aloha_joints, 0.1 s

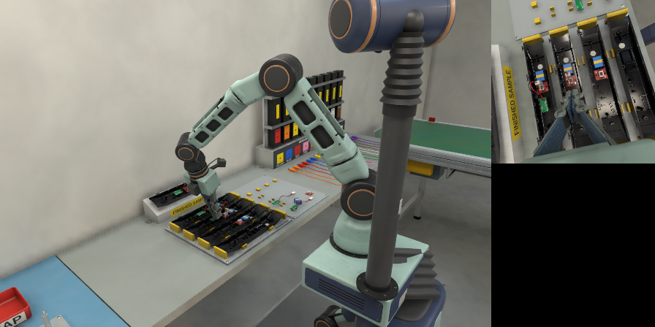R joints -26 30 -5 102 -20 55 123, 493 88 849, 2 -34 -94, -100 -2 -2, 0. Torso joints 255. Base. Camera -306 800 1448, 63 -68 -37, -74 -67 -3
[-0.446, 0.528, -0.084, 1.787, -0.353, 0.964, 2.143, 0.00, 0.255, 0.000, 0.000, 0.000]

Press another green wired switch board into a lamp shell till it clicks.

[-0.446, 0.533, -0.085, 1.792, -0.354, 0.954, 2.145, 0.00, 0.255, 0.000, 0.000, 0.000]
